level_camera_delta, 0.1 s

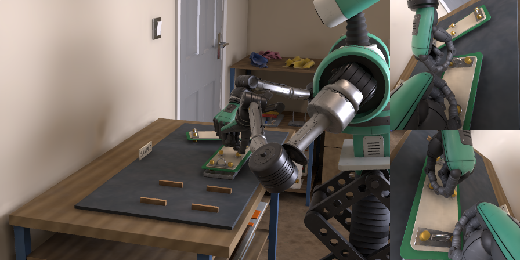R 121 555 1891, -2 100 0, -64 -1 -77, 0, tips 17 41 103, 20 52 104, 7 45 64, -10 42 57, -21 42 52. L 143 554 1778, -2 100 2, 39 2 -92, 0, tips 16 -42 103, 20 -52 105, 6 -44 64, -10 -42 57, -22 -41 51. Base. Camera 600, 0 26 97, 100 -1 0

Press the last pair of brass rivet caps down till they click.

R499510503500500498500t505523485i505479486m499500500r500500499l499500500 L498510499498500499501t506477485i505521486m500499500r500499499l500500500 B500500500
